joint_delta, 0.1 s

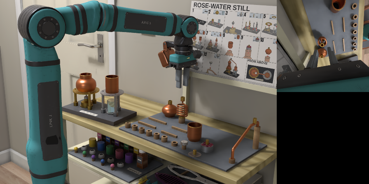R joints 5 -5 104 0 81 -102, 602 -48 170, 0 0 -100, -99 -12 0, 31. Camera -443 -1133 598, 58 76 -29, 79 -61 0

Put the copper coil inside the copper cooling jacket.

R503504523499471498500
